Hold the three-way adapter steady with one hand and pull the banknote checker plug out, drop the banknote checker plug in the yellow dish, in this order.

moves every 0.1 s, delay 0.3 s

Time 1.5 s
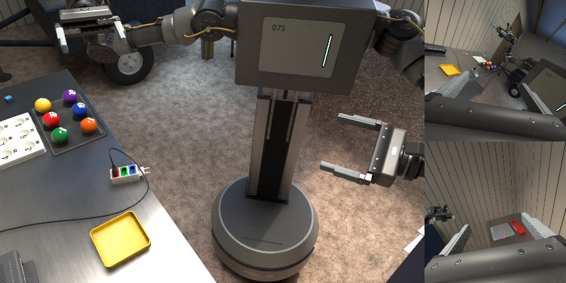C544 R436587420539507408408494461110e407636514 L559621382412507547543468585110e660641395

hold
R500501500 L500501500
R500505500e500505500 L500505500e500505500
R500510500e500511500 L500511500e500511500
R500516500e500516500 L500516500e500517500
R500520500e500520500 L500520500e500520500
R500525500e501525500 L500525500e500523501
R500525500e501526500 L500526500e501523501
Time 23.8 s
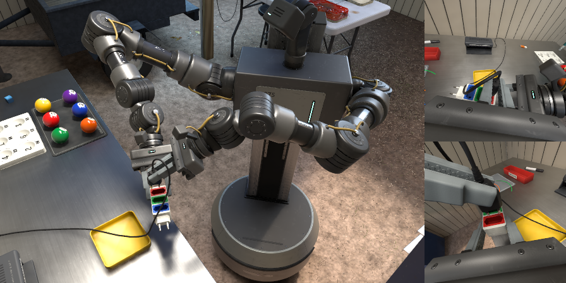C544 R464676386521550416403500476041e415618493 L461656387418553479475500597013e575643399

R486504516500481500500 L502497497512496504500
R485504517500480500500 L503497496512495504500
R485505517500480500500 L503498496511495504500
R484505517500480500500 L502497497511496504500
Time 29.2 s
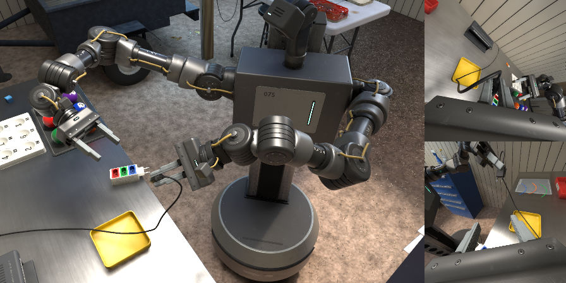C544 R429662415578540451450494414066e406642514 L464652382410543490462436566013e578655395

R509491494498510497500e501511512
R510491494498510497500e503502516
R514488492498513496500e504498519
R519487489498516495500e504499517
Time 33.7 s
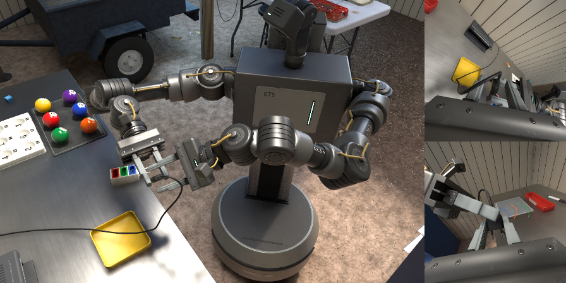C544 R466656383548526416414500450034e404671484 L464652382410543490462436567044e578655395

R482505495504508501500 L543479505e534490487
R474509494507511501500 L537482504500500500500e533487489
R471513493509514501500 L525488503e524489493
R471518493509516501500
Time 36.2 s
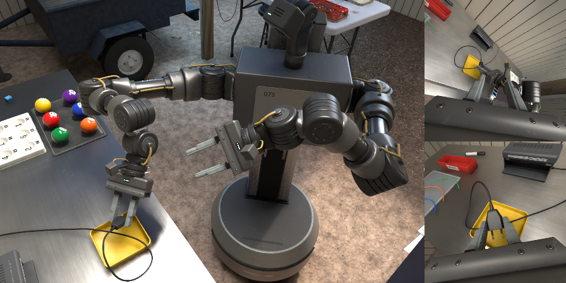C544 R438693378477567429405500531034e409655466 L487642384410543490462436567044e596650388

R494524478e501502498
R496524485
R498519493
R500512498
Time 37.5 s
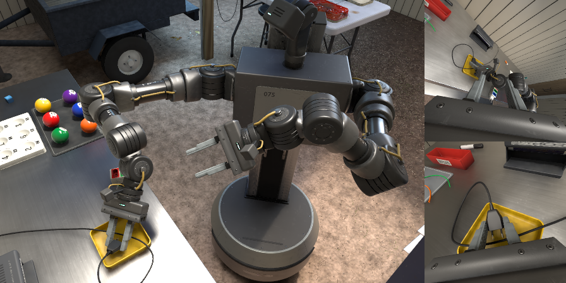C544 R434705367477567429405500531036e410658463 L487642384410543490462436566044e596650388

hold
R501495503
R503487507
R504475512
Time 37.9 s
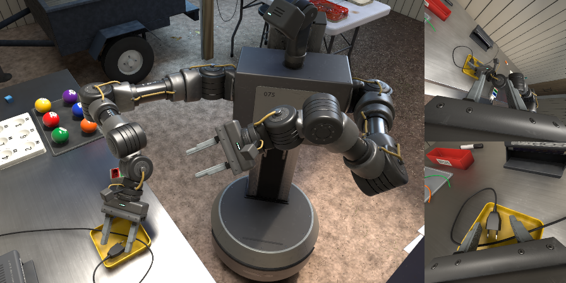C544 R434705367477567429405500531061e410658463 L487642384410543490462436567044e596650388

R506464516e500472508
R507455520e501460512
R507451522500500500500e503455515
R506454521e505457516
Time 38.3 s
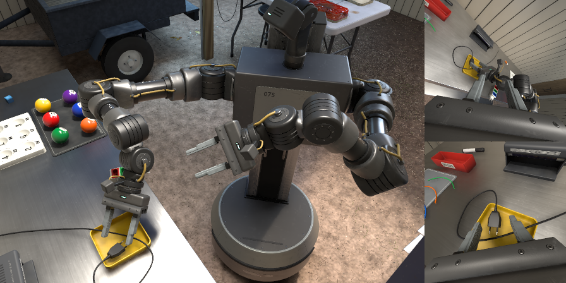C544 R436696372477567429405500530061e410652465 L487642384410543490462436566044e596650388

R505461518e506463515
R504473512e505473512
R502487505
hold
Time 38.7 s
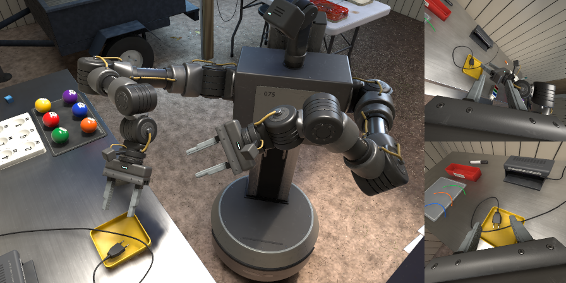C544 R439678380478566429405500530061e412635471 L487642384410543490462436567044e596650388

hold
hold
hold
hold
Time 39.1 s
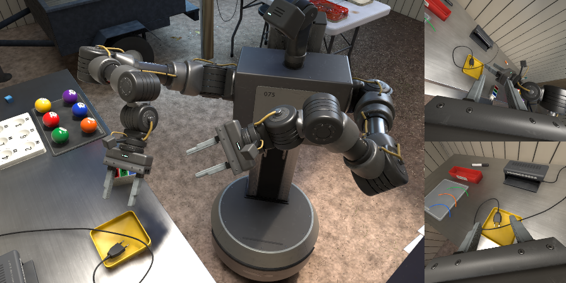C544 R439675381478567429405500530061e412632473 L487642384410543490462436566044e596650388

R500500500
hold
hold
hold
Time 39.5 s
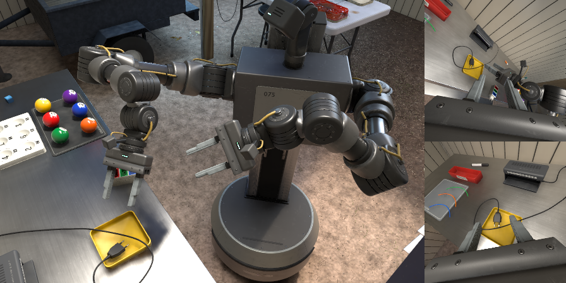C544 R439675382477567429405500530061e412632473 L487642384410543490462436567044e596650388

hold
hold
hold
hold
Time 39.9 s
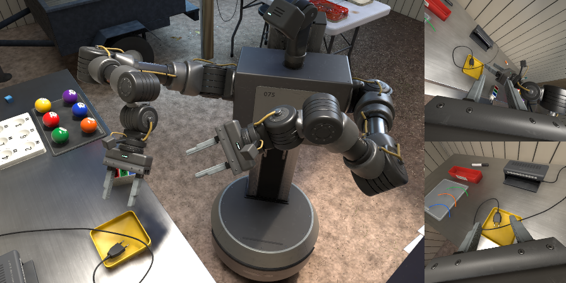C544 R439675382477567429405500530061e412632473 L487642384410543490462436567044e596650388

done
